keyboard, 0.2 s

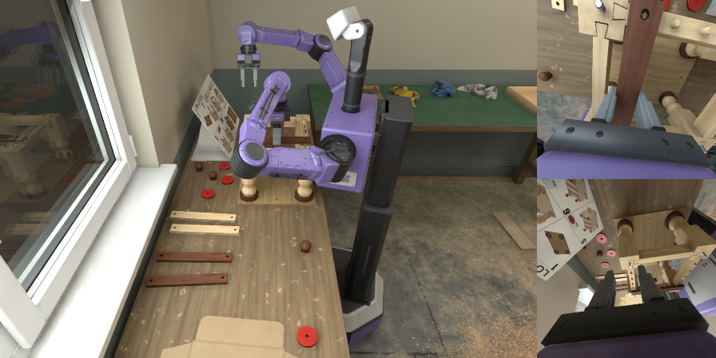R -83 555 1428, 1 90 -43, 100 0 3, 40. L 30 648 1127, 1 100 0, 2 0 100, 35. Base. Camera 897, 0 60 80, 100 0 0

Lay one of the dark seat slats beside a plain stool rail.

L> f4 x15
